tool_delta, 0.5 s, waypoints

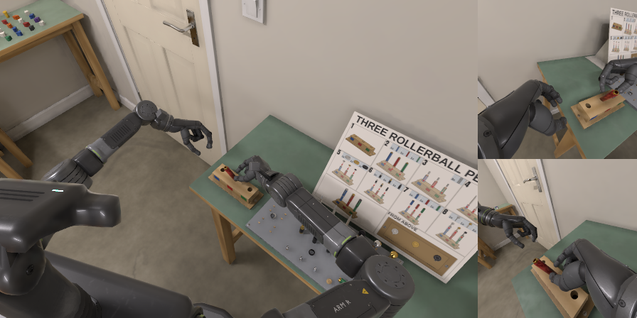R -41 807 560, -73 66 16, 21 -1 98, 5, tips 15 32 124, 16 61 125, 6 44 73, -10 41 65, -21 39 59. L -162 809 672, 43 74 -51, -76 -1 -65, 30, tips 15 -25 124, 23 -69 125, 6 -69 125, -10 -40 66, -21 -39 60. Base. Camera 868, -4 79 61, 100 5 0

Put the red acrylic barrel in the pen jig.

R531496499497470494509t500494500i499506500m500500501r500500500l500500500 L500500500500500500501t500500500i500500500m500500500r500500500l499500500 B500500500
